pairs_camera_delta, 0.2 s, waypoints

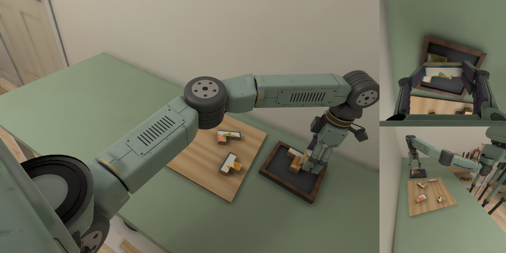R 373 93 704, -9 73 68, -37 61 -71, 83. Base. Camera 581, 9 -73 -68

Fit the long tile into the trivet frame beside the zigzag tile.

position x=+21 y=+13 z=-3 rotation rx=-0.9 ry=+8.7 rz=+8.0 grip=-5 | base forward=+0 left=+0 turn_left=+0.0
